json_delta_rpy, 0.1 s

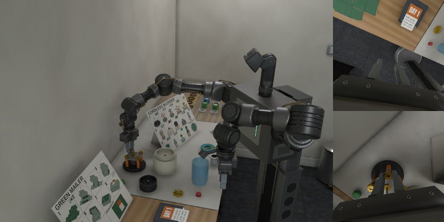R 619 -421 94, 0 -1 -100, -86 -50 0, 21. L 441 311 326, 0 0 -100, -44 -90 0, 35. Base. Camera 1005 1190 1092, -32 -85 -42, -93 36 0

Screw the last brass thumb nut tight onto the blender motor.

{"right": {"position": {"x": 0.0, "y": -0.1, "z": 0.0}, "rotation": {"roll": 0.5, "pitch": 0.2, "yaw": -12.5}, "grip": 0.00}}
